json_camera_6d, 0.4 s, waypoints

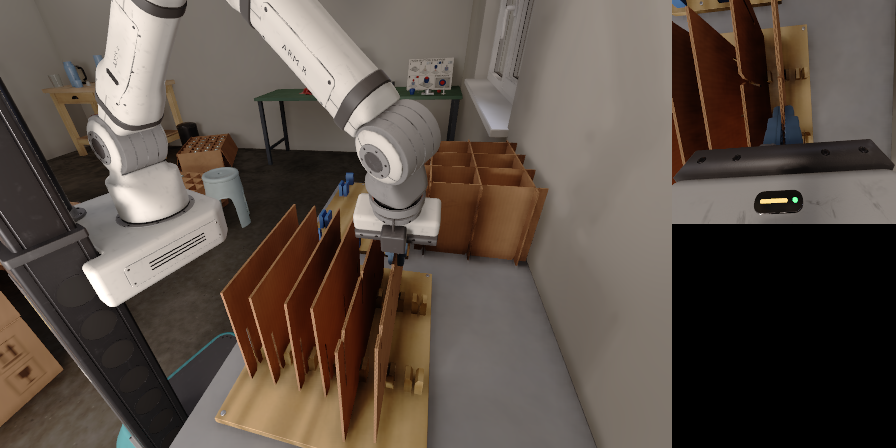R 98 53 506, 15 62 77, 96 9 -26, 3. Base. Camera 502, -6 -86 -52
{"arm": {"position": [0.098, 0.053, 0.506], "rotation": [0.233, -0.777, 0.585, 0.961, 0.093, -0.259], "gripper": 0.003}, "base": [0.000, 0.000, 0.000]}

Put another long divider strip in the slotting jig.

{"arm": {"position": [0.090, -0.088, 0.432], "rotation": [0.232, -0.776, 0.586, 0.962, 0.093, -0.259], "gripper": 0.000}, "base": [0.000, 0.000, 0.000]}
